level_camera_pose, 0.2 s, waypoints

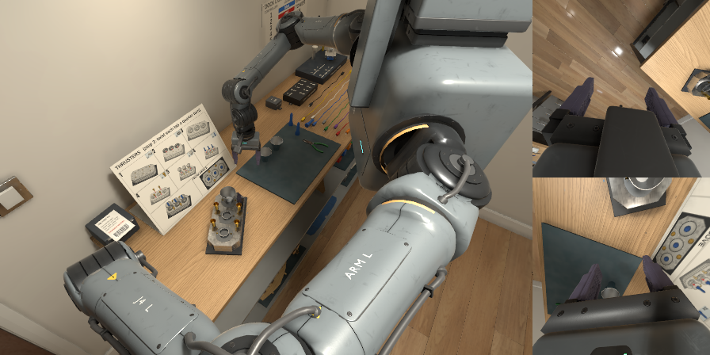R -69 812 824, 0 100 0, -100 0 6, 73. L -220 682 171, 0 100 0, 7 0 100, 94. Base. Camera 951, 0 74 67, 100 0 0
R483703456500600500400500506073 L445670293500600500507500600094 B500500500

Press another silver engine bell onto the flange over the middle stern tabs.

R490703469500600500400500506073
